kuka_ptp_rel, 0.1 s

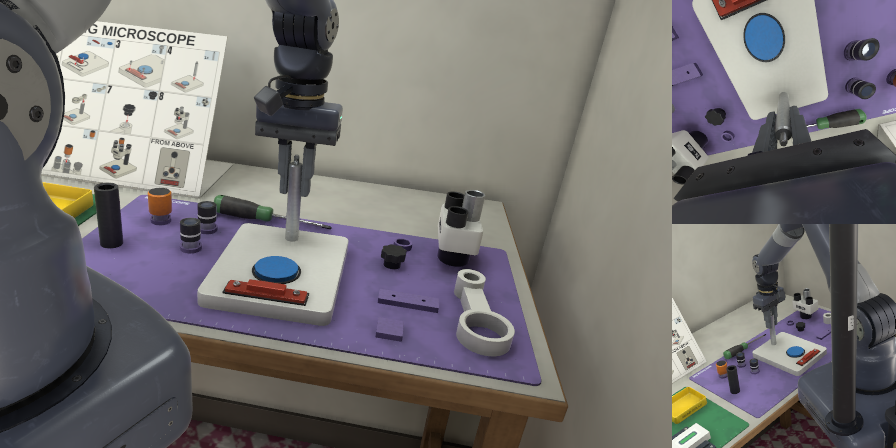R joints -11 49 85 0 47 166, 530 88 889, 0 0 -100, -41 91 0, 20. Torso joints 547. Base. Camera -58 -331 1177, 78 46 -43, 54 -84 9

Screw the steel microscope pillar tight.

PTP_REL {A1 0.03, A2 -0.10, A3 0.21, A4 0.09, A5 -0.32, A6 -0.03}
GRIP(29.6)
